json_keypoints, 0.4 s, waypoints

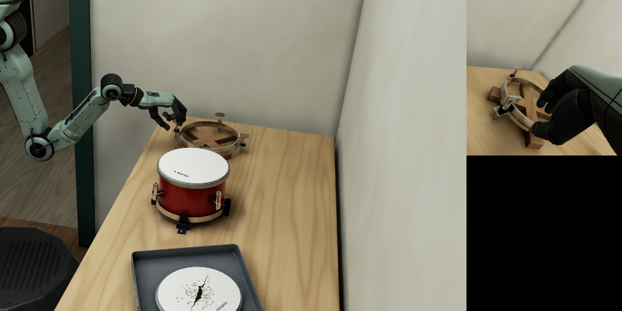R 622 8 899, 43 9 -90, 88 18 44, 27, tips 19 33 149, 31 79 150, 8 79 150, -14 49 80. Base. Camera 579 -1891 1848, 12 86 -49, 99 -9 9
{"arm": {"points": [570.0, -2.9, 1006.4, 601.7, 3.6, 888.5, 642.6, 12.1, 909.2], "thumb": [19.3, 33.2, 148.6], "index": [30.7, 79.0, 150.0], "middle": [8.4, 78.8, 149.7], "ring": [-13.6, 48.6, 79.9]}, "base": [0.0, 0.0, 0.000]}

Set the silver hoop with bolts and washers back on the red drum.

{"arm": {"points": [565.2, -7.1, 931.2, 628.2, 7.4, 827.5, 661.6, 14.6, 859.2], "thumb": [19.2, 33.1, 148.6], "index": [30.7, 78.6, 150.2], "middle": [8.4, 78.5, 149.3], "ring": [-13.6, 48.6, 80.1]}, "base": [-0.1, 0.0, 0.000]}
